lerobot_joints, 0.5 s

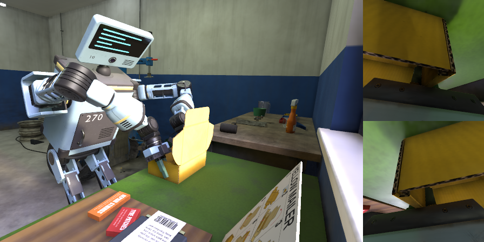R joints 133 12 -126 99 -118 56 -77, 579 -51 25, 53 0 -85, 2 100 0, 10. L joints 131 35 -125 108 -125 54 -90, 582 180 25, 52 0 -85, 0 100 0, 10. Torso joints 379. Base. Camera 1008 -646 375, -52 84 -18, 84 54 5
{"right_j1.pos": 132.6, "right_j2.pos": 11.9, "right_j3.pos": -126.0, "right_j4.pos": 98.8, "right_j5.pos": -118.4, "right_j6.pos": 56.4, "right_j7.pos": -77.5, "right_grip.pos": 9, "left_j1.pos": 131.1, "left_j2.pos": 34.6, "left_j3.pos": -125.0, "left_j4.pos": 107.7, "left_j5.pos": -125.0, "left_j6.pos": 54.4, "left_j7.pos": -90.4, "left_grip.pos": 9, "t1.pos": 378.8, "forward.pos": 0.0, "left.pos": 0.0, "turn_left.pos": 0.0}

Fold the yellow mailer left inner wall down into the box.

{"right_j1.pos": 132.7, "right_j2.pos": 12.0, "right_j3.pos": -126.0, "right_j4.pos": 98.8, "right_j5.pos": -118.5, "right_j6.pos": 56.5, "right_j7.pos": -77.4, "right_grip.pos": 7, "left_j1.pos": 131.0, "left_j2.pos": 34.8, "left_j3.pos": -124.8, "left_j4.pos": 107.8, "left_j5.pos": -125.5, "left_j6.pos": 54.3, "left_j7.pos": -90.4, "left_grip.pos": 7, "t1.pos": 379.0, "forward.pos": 0.0, "left.pos": 0.0, "turn_left.pos": 0.0}
